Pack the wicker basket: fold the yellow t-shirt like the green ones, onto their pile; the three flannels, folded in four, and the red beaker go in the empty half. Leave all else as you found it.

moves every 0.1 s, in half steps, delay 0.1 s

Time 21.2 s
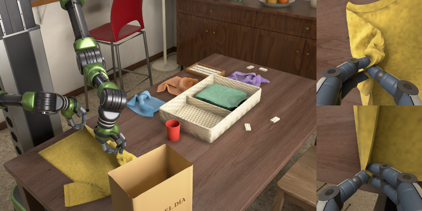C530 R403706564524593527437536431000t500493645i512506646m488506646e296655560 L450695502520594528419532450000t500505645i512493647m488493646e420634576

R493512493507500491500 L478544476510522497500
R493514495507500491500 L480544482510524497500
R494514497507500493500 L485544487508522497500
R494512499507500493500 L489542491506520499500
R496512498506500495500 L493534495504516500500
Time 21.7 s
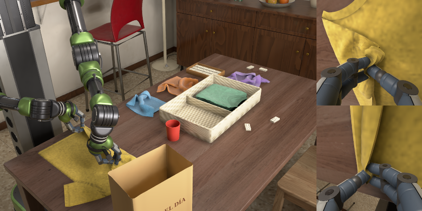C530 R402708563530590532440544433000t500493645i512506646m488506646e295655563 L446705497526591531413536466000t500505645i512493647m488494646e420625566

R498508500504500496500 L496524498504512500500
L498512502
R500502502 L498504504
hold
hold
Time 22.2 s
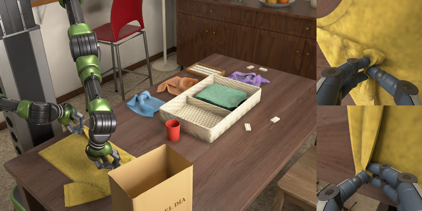C530 R402709562532588534441547434000t500493645i512506646m488506646e295654564 L445709497528591531411537472000t500505645i512493647m488494646e421612557

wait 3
R500500504 L500498504
Le503490494
L501498506
hold
L500498504
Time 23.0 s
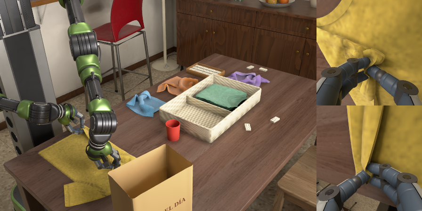C530 R402710563532588534441547434000t500493645i512506646m488506646e294654564 L445709497528591531411537472000t500505645i512493647m488494646e421610556

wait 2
R500498502t500530481i500477488m500478488 Lt500471480i500524486m500521488
Rt500518489i500488493m500488493 Lt500483489i500513492m500511493e497514508
R500496502t500495498i500507499m500507499 L498496504t500506498i500494498m500493499
R500496502t500481500i500519500m500519501 Lt500520500i500482500m500482501
Rt500478501i500521501m500521501 Lt500524502i500480501m500480502
R500496502 L500494504
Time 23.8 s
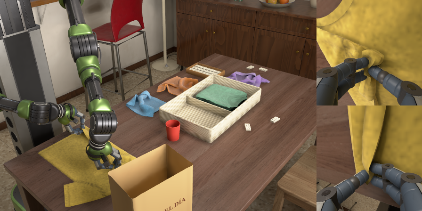C530 R402709563532588534441547434007t500488644i512512645m488512645e294655564 L446709497528591531411537472006t500511644i512488645m488487645e421613558

R500496502t500494500i500506500m500506500 Lt500507500i500494500m500494500
R500496502t500499500i500502500
R500496502m500501501 L498496504
hold
Rm500500501
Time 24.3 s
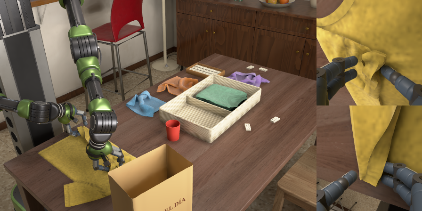C530 R402709563532588534441547434037t500472645i512526646m488526646e294654564 L446708497528591531411537472037t500527645i512474646m488474646e421614559

R498498502m500499500
hold
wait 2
R500498502496500504500 L500498504496500502500
R500498504493500507500 L500498504493500507500
R502500504485500513500 L501498506487500513500
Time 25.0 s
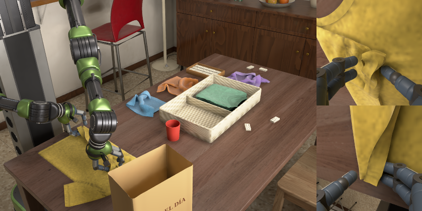C530 R402708563531589534441546434036t500472645i512526646m488526647e294654564 L446708497528591531411537472037t500527645i512474646m488474646e421616560

R503500506480500518500 L501498506484500520500
R502502504474500525500 L501500506480500524500
R502500504468500527500 L500500504476500526500
R502500504467500529500 L503500506473498529500
R500500504465500529500 L500500504471498531500
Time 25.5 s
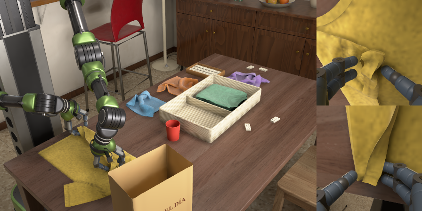C530 R402709563519596521436528429036t500473645i512526646m488526647e296655559 L445709497516597521407522469037t500527645i512474646m488474646e422626568

R502500504465500529500 L501500506471498531500
R500500502467500529500 L498500504473500531500
R500498502468502527500 L498500502475500528500
R498500498474502525500 L496500502478500524500
R491500491481500516500 L488500499486500517500
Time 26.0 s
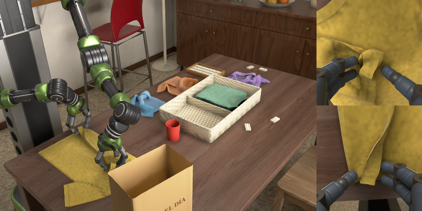C530 R402709562498600498433497426036t500473645i512526646m488526647e305658553 L445709497494600501406495466037t500527645i512474646m488474646e426632576

R482500484491500509500 L475500494
R473500474 L465500489
R467500469 L459500488
R467500467 L457500486
R469500467 L458498486
